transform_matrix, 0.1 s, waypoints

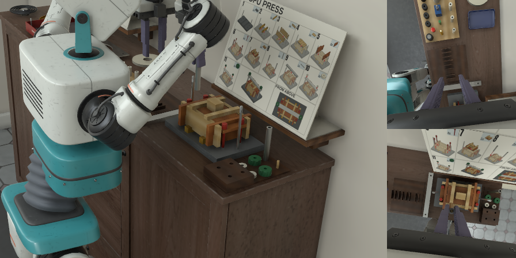R 411 14 239, 14 0 -99, 9 -100 1, 15. L 388 256 185, 1 -1 -100, 100 9 1, 44. Base. Camera -438 -1458 913, 44 77 -46, 88 -48 5
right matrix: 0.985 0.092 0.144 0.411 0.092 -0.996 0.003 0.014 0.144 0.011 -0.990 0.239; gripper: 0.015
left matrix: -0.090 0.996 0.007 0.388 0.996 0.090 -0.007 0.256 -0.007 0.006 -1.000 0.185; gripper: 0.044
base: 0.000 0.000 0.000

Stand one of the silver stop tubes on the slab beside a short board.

right matrix: 0.984 0.093 0.150 0.441 0.093 -0.996 0.008 0.093 0.150 0.006 -0.989 0.255; gripper: 0.000
left matrix: -0.091 0.996 0.003 0.370 0.996 0.091 0.005 0.330 0.004 0.004 -1.000 0.184
